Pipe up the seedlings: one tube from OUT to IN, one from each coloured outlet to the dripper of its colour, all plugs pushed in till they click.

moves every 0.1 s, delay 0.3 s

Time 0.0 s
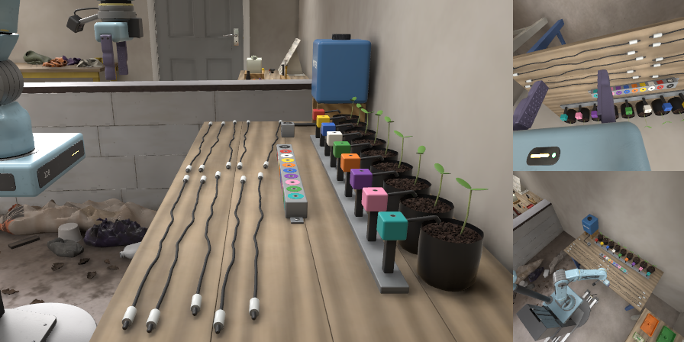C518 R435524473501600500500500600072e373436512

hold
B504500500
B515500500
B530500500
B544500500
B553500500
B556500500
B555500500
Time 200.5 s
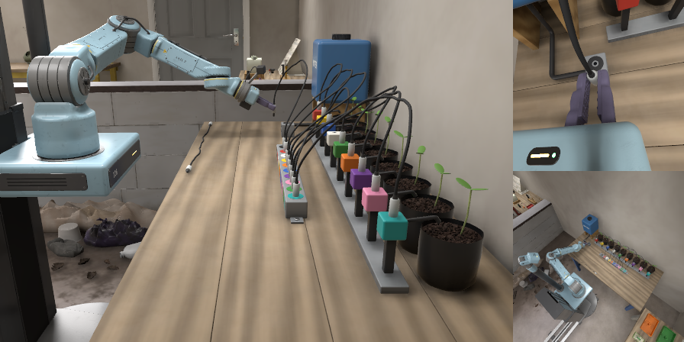C518 R514565607588547500500500400011e396509615

R513511501
R505508500
R500507500
R500508500
R500508500
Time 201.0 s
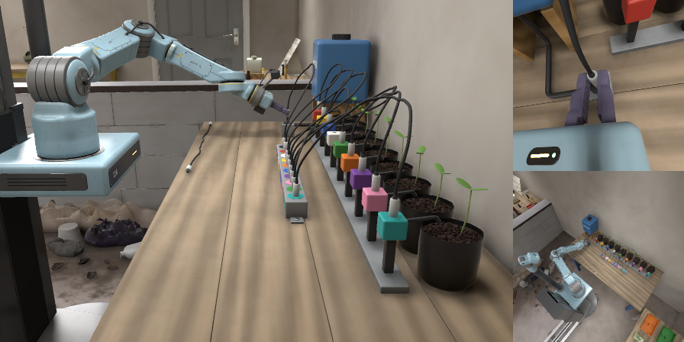C518 R525570608588547500500500400011e406514614

R500510499
R500510499
R500511499
R500509499
hold
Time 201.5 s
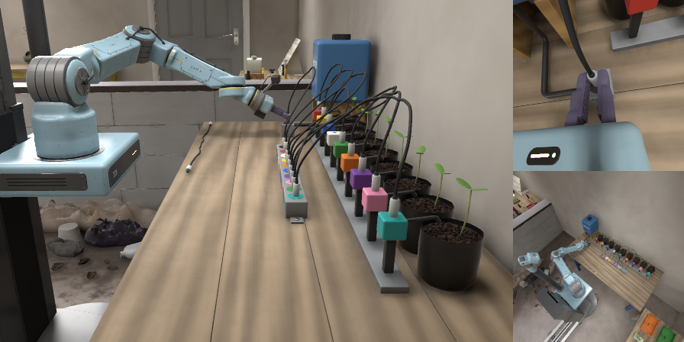C518 R525573609589546500500501400011e406518615

hold
R500503499
R500500499
R500499498
hold
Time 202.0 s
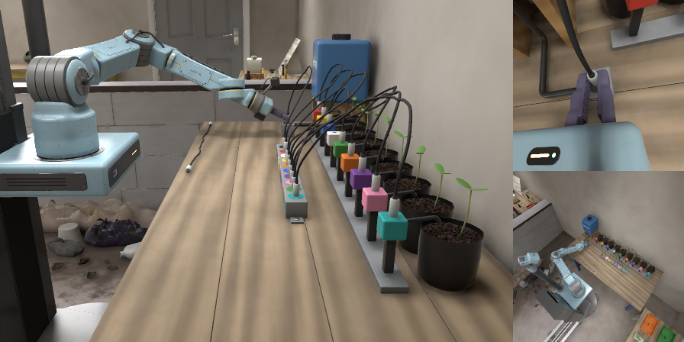C518 R525574609589546500500501400011e405519615

hold
hold
R500500500500500500500
hold
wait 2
R500500500500500500514
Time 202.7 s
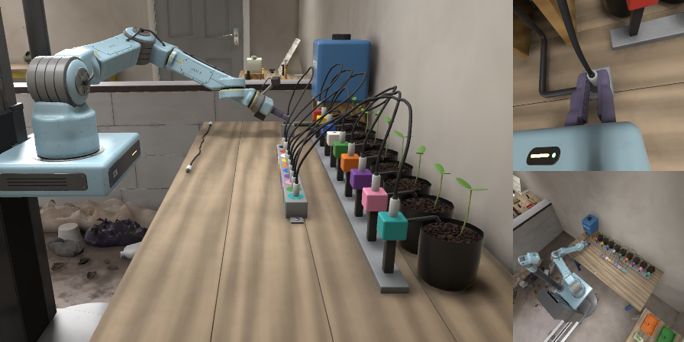C518 R525574609588547500500500400011e406518615

R500500500500500500508
hold
R500500500
R497498500
R487491498499500501500
R477483494499498503500
R469481487499491510500
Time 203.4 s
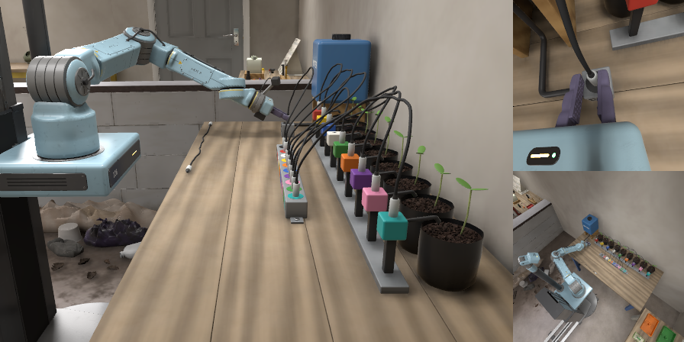C518 R525574608588547500500500400019e405518615

R467484477499484516500
R469490468498481519500
R472497462496481520500
R473499458495481521500
R473498458494480520500
